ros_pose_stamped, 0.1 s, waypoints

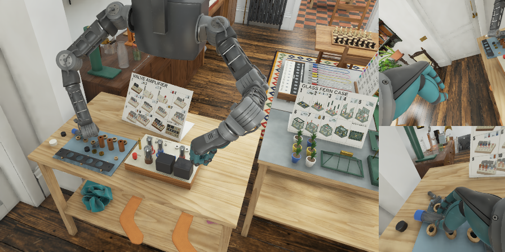R 274 -424 855, 2 -70 -72, -99 11 -13, 18, tips 15 29 124, 23 59 125, 7 63 125, -10 40 61. L 652 371 1289, 2 -5 -100, -49 87 -5, 4, tips 15 -33 124, 16 -61 125, 7 -43 74, -10 -40 66. Base. Camera 1247 519 1936, -74 -24 -63, -33 94 3
right_pose: {position: {x: 0.2736, y: -0.4243, z: 0.8547}, orientation: {x: 0.600, y: -0.706, z: 0.293, w: 0.235}}
right_gripper: {position: 0.0176}
right_thumb: {thumb_x: 0.0155, thumb_y: 0.0286, thumb_z: 0.1238}
right_index: {index_x: 0.0229, index_y: 0.0590, index_z: 0.1252}
right_middle: {middle_x: 0.0072, middle_y: 0.0633, middle_z: 0.1249}
right_ring: {ring_x: -0.0100, ring_y: 0.0402, ring_z: 0.0612}
left_pose: {position: {x: 0.6519, y: 0.3708, z: 1.2891}, orientation: {x: -0.256, y: 0.966, z: -0.027, w: 0.002}}
left_gripper: {position: 0.0044}
left_thumb: {thumb_x: 0.0150, thumb_y: -0.0327, thumb_z: 0.1240}
left_index: {index_x: 0.0158, index_y: -0.0608, index_z: 0.1253}
left_middle: {middle_x: 0.0066, middle_y: -0.0433, middle_z: 0.0740}
left_ring: {ring_x: -0.0100, ring_y: -0.0401, ring_z: 0.0658}
base: {forward: 0.0000, left: 0.0000, turn_left: 0.000}

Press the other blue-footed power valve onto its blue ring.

right_pose: {position: {x: 0.2738, y: -0.4243, z: 0.8537}, orientation: {x: 0.598, y: -0.709, z: 0.294, w: 0.233}}
right_gripper: {position: 0.0028}
right_thumb: {thumb_x: 0.0192, thumb_y: 0.0652, thumb_z: 0.1063}
right_index: {index_x: 0.0198, index_y: 0.0400, index_z: 0.1173}
right_middle: {middle_x: 0.0056, middle_y: 0.0445, middle_z: 0.1159}
right_ring: {ring_x: -0.0100, ring_y: 0.0402, ring_z: 0.0591}
left_pose: {position: {x: 0.6521, y: 0.3707, z: 1.2892}, orientation: {x: -0.256, y: 0.966, z: -0.026, w: 0.001}}
left_gripper: {position: 0.0056}
left_thumb: {thumb_x: 0.0151, thumb_y: -0.0331, thumb_z: 0.1241}
left_index: {index_x: 0.0152, index_y: -0.0600, index_z: 0.1254}
left_middle: {middle_x: 0.0066, middle_y: -0.0439, middle_z: 0.0730}
left_ring: {ring_x: -0.0100, ring_y: -0.0402, ring_z: 0.0658}
base: {forward: -0.0003, left: 0.0000, turn_left: -0.001}
